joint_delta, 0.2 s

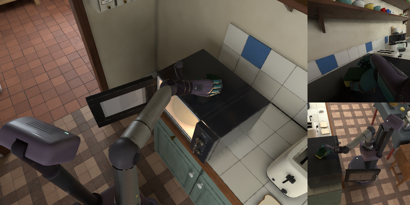R joints -49 21 -21 77 108 -48 -39, 672 223 299, 82 21 -54, 44 -83 34, 58, tips 20 11 125, 21 87 126, 4 83 125, -13 83 122, -28 90 109. Torso joints 533. Camera 85 -180 1042, 32 50 -81, 83 -56 -2

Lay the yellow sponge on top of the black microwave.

R500500500500500500500538t493472496i500517499m500529498r500526498l501517491
